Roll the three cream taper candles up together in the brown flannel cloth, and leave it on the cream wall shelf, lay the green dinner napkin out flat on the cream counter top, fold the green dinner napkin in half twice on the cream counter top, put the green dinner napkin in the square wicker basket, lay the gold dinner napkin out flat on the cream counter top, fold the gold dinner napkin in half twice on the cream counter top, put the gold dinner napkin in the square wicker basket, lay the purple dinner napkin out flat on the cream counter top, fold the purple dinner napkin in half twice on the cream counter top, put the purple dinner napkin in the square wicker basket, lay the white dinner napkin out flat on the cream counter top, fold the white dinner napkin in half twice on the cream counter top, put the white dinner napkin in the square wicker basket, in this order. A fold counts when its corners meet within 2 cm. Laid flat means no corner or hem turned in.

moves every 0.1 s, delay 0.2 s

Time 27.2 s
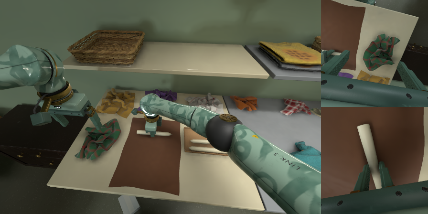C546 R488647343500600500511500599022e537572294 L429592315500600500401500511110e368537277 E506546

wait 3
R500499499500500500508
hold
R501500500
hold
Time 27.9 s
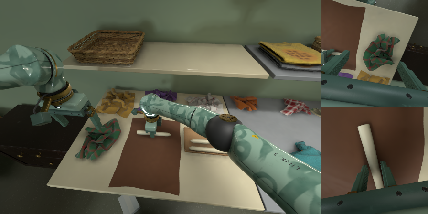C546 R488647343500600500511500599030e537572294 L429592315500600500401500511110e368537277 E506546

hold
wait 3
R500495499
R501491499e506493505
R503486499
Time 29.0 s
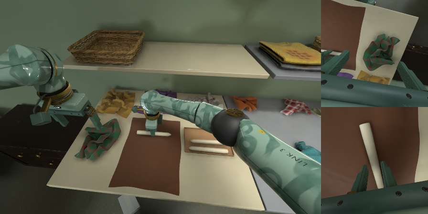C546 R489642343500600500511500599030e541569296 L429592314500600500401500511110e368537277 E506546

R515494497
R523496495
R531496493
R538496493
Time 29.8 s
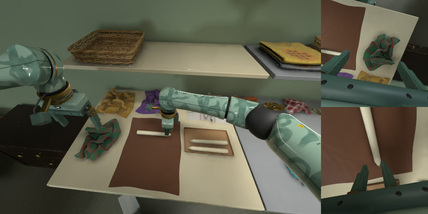C546 R508636338500600500511500599030e566566298 L429592314500600500401500511110e368537277 E506546

R545498492e539493489
R541499492
R536500493
R533501494
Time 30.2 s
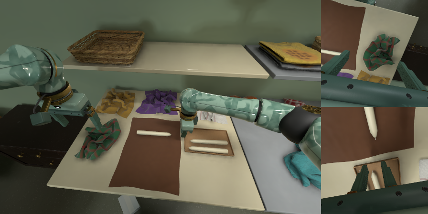C546 R527635335500600500511500599030e584564293 L429592314500600500401500511110e368537277 E506546

R531502494499499499500
R530503494
R529505494500499500500
R526506494500498500500
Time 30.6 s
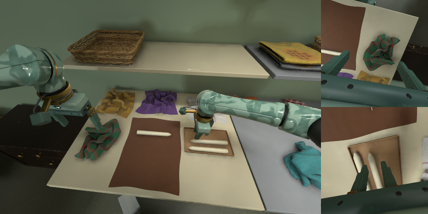C546 R542635332500600500510500599030e596563287 L429592314500600500401500511110e368537277 E506546

R523507495
R517507497500499500500
R511507498
R505507499
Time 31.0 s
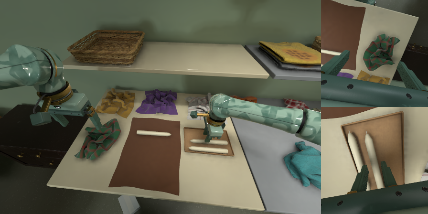C546 R553638329500600500508500600030e603564282 L429592314500600500401500511110e368537277 E506546

R502508499
R500510499
R500510499
R500509500
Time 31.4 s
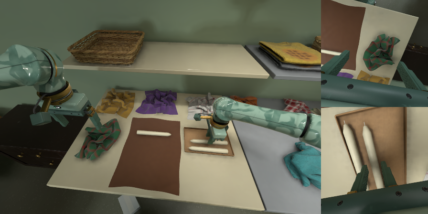C546 R556641329500600500507500600030e605565280 L429592314500600500401500511110e368537277 E506546

R500508500
R499507500
R499504499
R500502499
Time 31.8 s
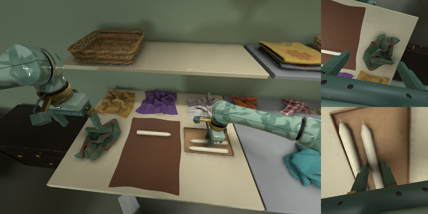C546 R556645329500600500507500600030e604568280 L429592314500600500401500511110e368537277 E506546

hold
hold
R500499500
hold
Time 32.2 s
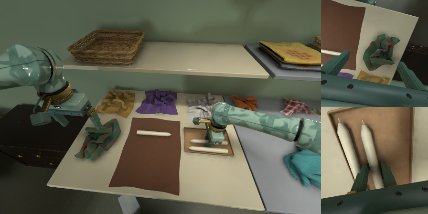C546 R556647329500600500507500600030e603569280 L429592314500600500401500511110e368537277 E506546

hold
R500499500
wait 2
R499499500500500500497
hold
R500499499500500500497
hold
R501500500500500500497
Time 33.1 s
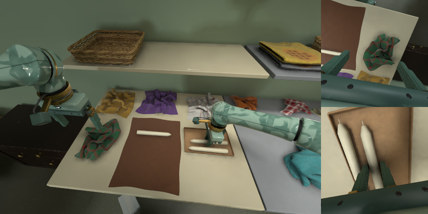C546 R556646329500600500507500600027e603568280 L429592314500600500401500511110e368537277 E506546

R500500500
R500500500500500500497
hold
hold
hold
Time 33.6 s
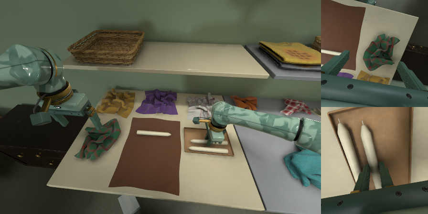C546 R556646329500600500507500600022e603568280 L429592314500600500401500511110e368537277 E506546

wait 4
R500497499
R499493499
R498488500
R498485500
R497483500
R497483500
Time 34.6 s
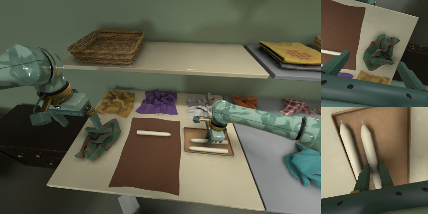C546 R556644329500600500507500600022e604567280 L429592314500600500401500511110e368537277 E506546

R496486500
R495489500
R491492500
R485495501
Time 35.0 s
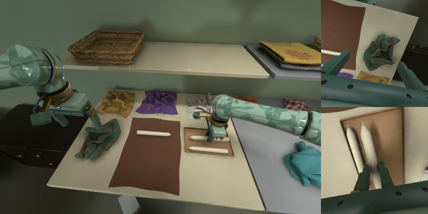C546 R554637329500600500507500600022e604564281 L429592314500600500401500511110e368537277 E506546

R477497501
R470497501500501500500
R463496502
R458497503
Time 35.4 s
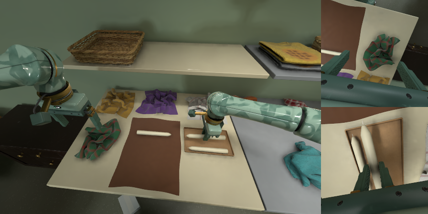C546 R548635329500600500507500600022e601563284 L429592314500600500401500511110e368537277 E506546

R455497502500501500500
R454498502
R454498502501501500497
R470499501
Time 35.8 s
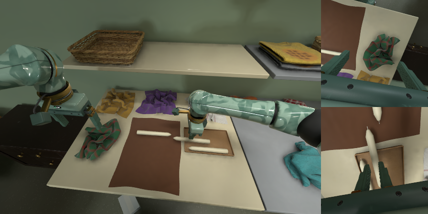C546 R531634331500600499509501600019e588563292 L429592314500600500401500511110e368537277 E506546

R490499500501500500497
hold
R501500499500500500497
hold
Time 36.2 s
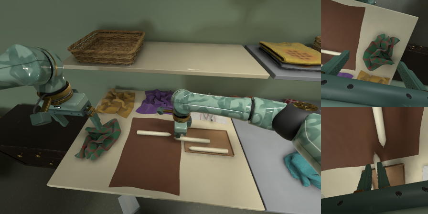C546 R518633332501600500510500600013e578564296 L429592314500600500401500511110e368537277 E506546

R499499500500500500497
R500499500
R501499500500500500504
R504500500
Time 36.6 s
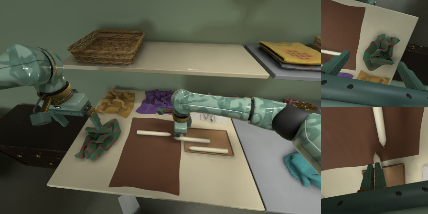C546 R518633332501600500510500600004e578564296 L429592314500600500401500511110e368537277 E506546

R507501500500500501508
R512502499500500502500
R518503499500500502507
R521504500500500502500
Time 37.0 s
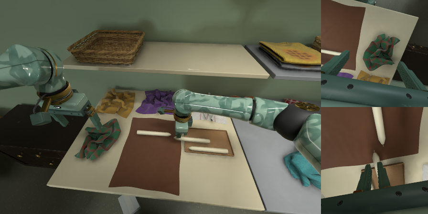C546 R519634332500600500510500600014e579564295 L429592314500600500401500511110e368537277 E506546

R523505500500500502507
R522506500500501502500
R521506501500501502508
R516506500
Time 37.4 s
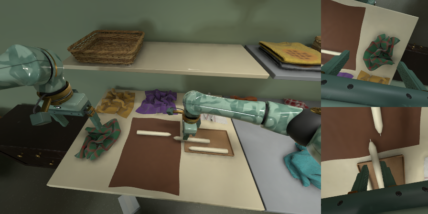C546 R528635332497600500510500600028e587565292 L429592314500600500401500511110e368537277 E506546

R511506500501500501500
R505507500
R502509500
R501512499
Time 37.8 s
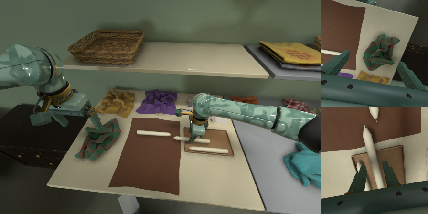C546 R535638332495600501510500599036e592567288 L429592314500600500401500511110e368537277 E506546

R500513499
R500513500
R500512500
R500509500
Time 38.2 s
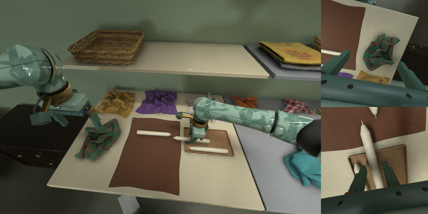C546 R535643332495600501511500599036e592569287 L429592314500600500401500511110e368537277 E506546

R500506500
hold
hold
hold
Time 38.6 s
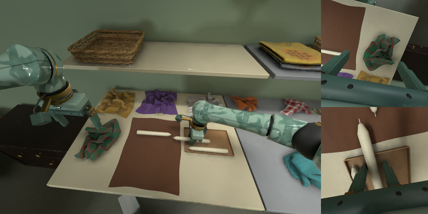C546 R536647332495600501511500599036e591572287 L429592314500600500401500511110e368537277 E506546

R500500499500500500496
hold
R500500499500500500496
R500499500
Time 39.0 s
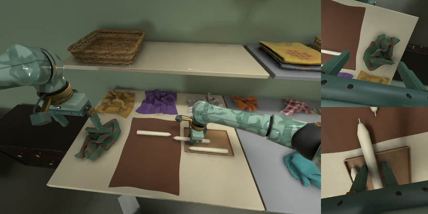C546 R535648332495600501510500599032e591572287 L429592314500600500401500511110e368537277 E506546

R500499500500500500496
hold
R500500500500500500496
hold
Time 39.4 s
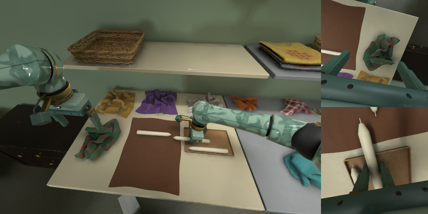C546 R535648332495600501510500599024e591572287 L429592314500600500401500511110e368537277 E506546

R500500499500500500496
hold
R500500500500500500496
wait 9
R500498499
R500495499
R499491499
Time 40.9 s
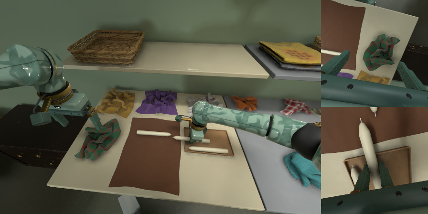C546 R535648332495600501511500599021e591572287 L429592314500600500401500511110e368537277 E506546

R497487499
R496485500
R496486500
R495489499
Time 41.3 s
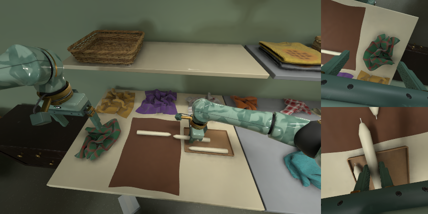C546 R535644332495600501511500599021e591570287 L429592314500600500401500511110e368537277 E506546

R494491499
R490494499
R485497499500500499500
R479498500
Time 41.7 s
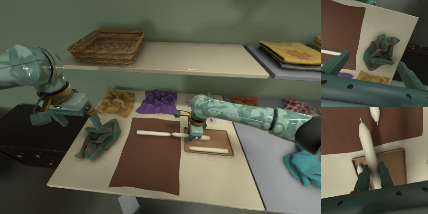C546 R532639332495600501510500599021e591568289 L429592314500600500401500511110e368537277 E506546

R474497500500500499500
R469498499500500498500
R465498500500500498500
R464498500500500498500
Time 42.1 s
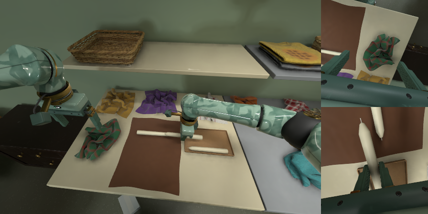C546 R522638332497600500511500599021e584568292 L429592314500600500401500511110e368537277 E506546

R465498500
R468499500500500499500
R472499501
R475500501
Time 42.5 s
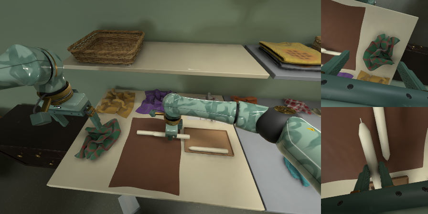C546 R507638332499600500511500599021e570568296 L429592314500600500401500511110e368537277 E506546

R477501501
R479503501
R479504501
R481506501
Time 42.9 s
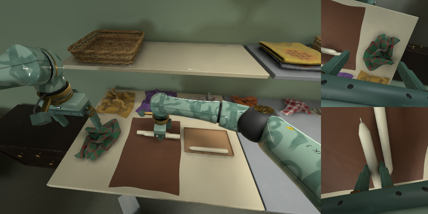C546 R496639333500600499511501599021e558568298 L429592314500600500401500511110e368537277 E506546

R483506501
R488506500
R492506500501500500500
R496507500
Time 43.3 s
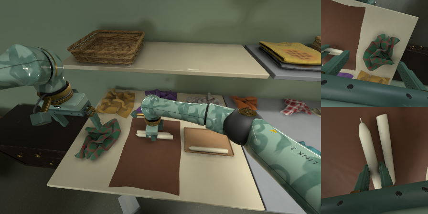C546 R489641334500600499511501599021e549570297 L429592314500600500401500511110e368537277 E506546

R499507500
R501508500
R500509499
R500508499
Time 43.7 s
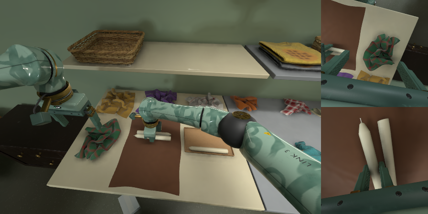C546 R487645334500600500511500599021e546572296 L429592314500600500401500511110e368537277 E506546

R500507500
R500505500
R500503499
hold
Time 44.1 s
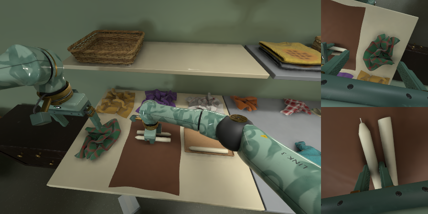C546 R487648334500600500510500599021e545574295 L429592314500600500401500511110e368537277 E506546

R501500500
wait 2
R500500499
R500501499
R500502500
R500503500
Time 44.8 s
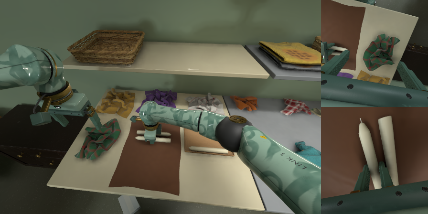C546 R487649334500600500511500599021e544574295 L429592314500600500401500511110e368537277 E506546

R500504499
hold
R500505500
hold
hold
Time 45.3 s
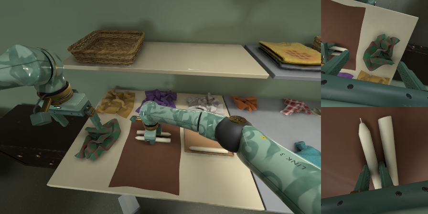C546 R487649334500600500511500599021e544574295 L429592315500600500401500511110e368537277 E506546

hold
R500502499
R500499499
hold
R500499500500500500510
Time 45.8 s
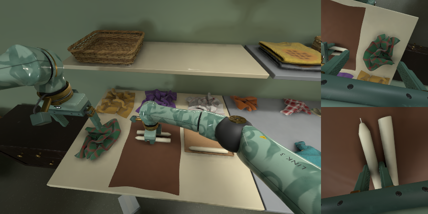C546 R487649334500600500511500599021e544574295 L429592314500600500401500511110e368537277 E506546

R500499500500500500508
hold
hold
hold
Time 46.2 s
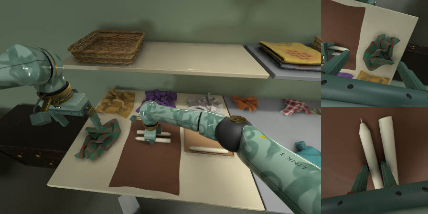C546 R487649334500600500511500599029e544574295 L429592314500600500401500511110e368537277 E506546

hold
R501495499
R502490499
R503485499
R503481499
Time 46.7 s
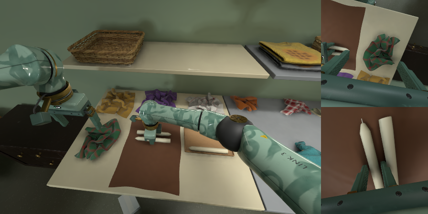C546 R487648334500600500511500599029e545574295 L429592314500600500401500511110e368537277 E506546

R503482499
R505486499e509489505
R510490498
R516493497500500500504
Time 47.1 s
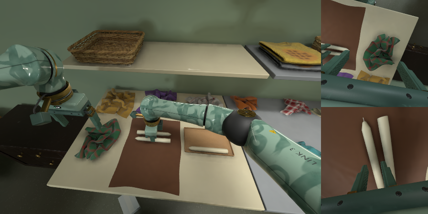C546 R489641333500600500511500599029e549570297 L429592314500600500401500511110e368537277 E506546

R523496495
R531497494499500500503
R538497493
R542497493
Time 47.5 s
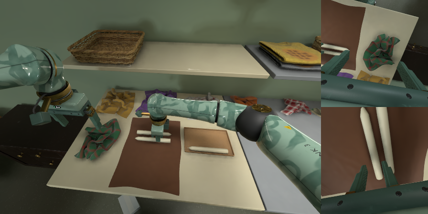C546 R497638332500600501510499599036e557567298 L429592314500600500401500511110e368537277 E506546

R545498492
R547498491500500499504
R545498491
R544499492
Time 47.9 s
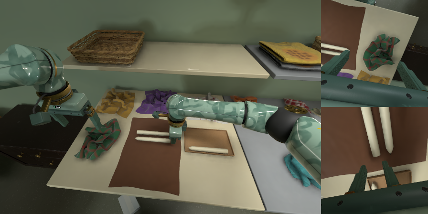C546 R515637328499600500511500599040e575566296 L429592314500600500401500511110e368537277 E506546

R540499493499500500500
R535500494
R531501494
R528502494500500500503
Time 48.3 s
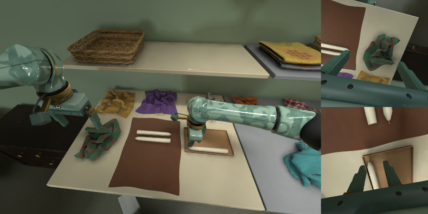C546 R533636325500600501511500599040e591565289 L429592314500600500401500511110e368537277 E506546

R527503494
R526505494
R523506495
R521507496
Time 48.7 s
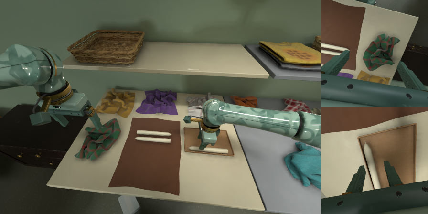C546 R545637322499600501511499599043e602564283 L429592314500600500401500511110e368537277 E506546

R515507496
R510508497
R505508499
R501509500
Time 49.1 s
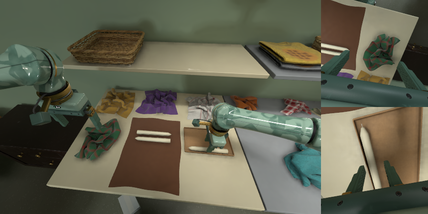C546 R553640320499600501511500599043e607565278 L429592314500600500401500511110e368537277 E506546

R499510500
R500510499
R500508499
R500506500
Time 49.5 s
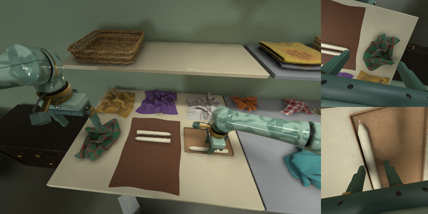C546 R554645320500600500511500599043e607567277 L429592314500600500401500511110e368537277 E506546

R500503501
R500502502
R501502504500500500500
R501502506
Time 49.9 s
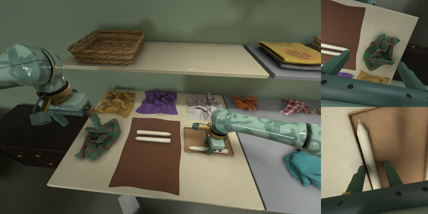C546 R554646320500600500511500599043e606569277 L429592315500600500401500511110e368537277 E506546

R501502506
R501502506
R501502506
R501502505
